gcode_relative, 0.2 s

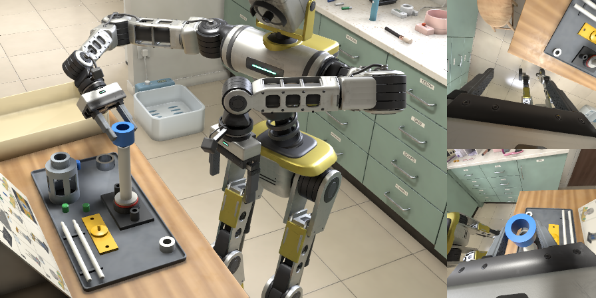R 429 -193 1089, 6 82 -57, 100 -7 0, 54. L 456 177 1127, 0 0 -100, -21 -98 0, 110. Camera 1332 833 1909, -66 -52 -54, -64 77 4

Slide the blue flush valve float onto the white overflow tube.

T1 G91 G1 X0.5 Y-0.5 Z-5.2 A0.0 B0.3 C0.0 S51.4
